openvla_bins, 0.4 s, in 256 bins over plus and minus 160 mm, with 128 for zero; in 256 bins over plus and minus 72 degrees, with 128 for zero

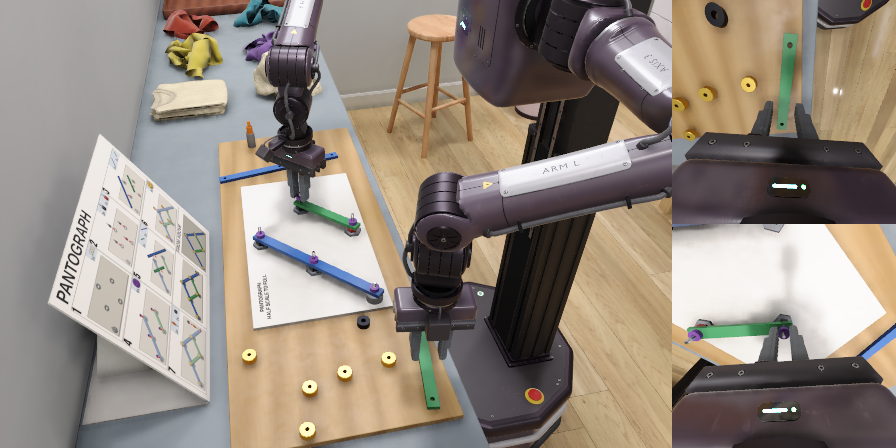R -77 -66 1183, 2 77 64, -83 -34 43, 16. L 143 194 854, 3 77 63, 100 -4 0, 31. Base. Camera 1541, -3 -77 -63

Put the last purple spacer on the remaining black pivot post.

129 134 133 128 128 128 0 128 128 128 128 128 128 71 128 128 128
